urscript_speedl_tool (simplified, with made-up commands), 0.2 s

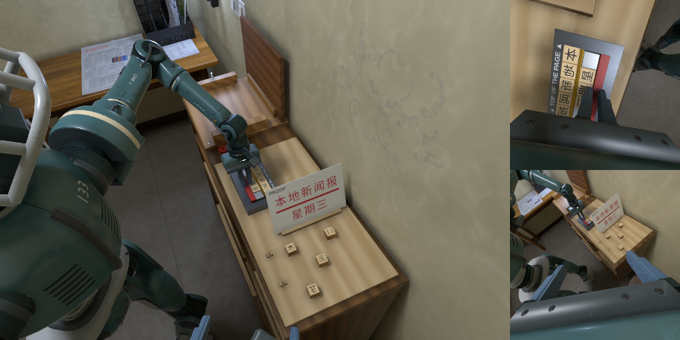R -47 467 128, 3 64 77, 99 10 -12, 110. L -94 799 670, 7 99 -13, -93 2 -37, 11. Base. Camera 1697, -6 74 67, 100 8 0

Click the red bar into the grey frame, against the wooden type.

right: speedl(in_tool([0.000, 0.000, 0.000, 0.00, 0.00, 0.00]), a=5)
right: rq_move(0)
left: speedl(in_tool([0.013, 0.014, -0.020, -0.02, -0.59, 0.00]), a=5)
left: rq_move(255)
set_base([0.000, 0.000, 0.00])
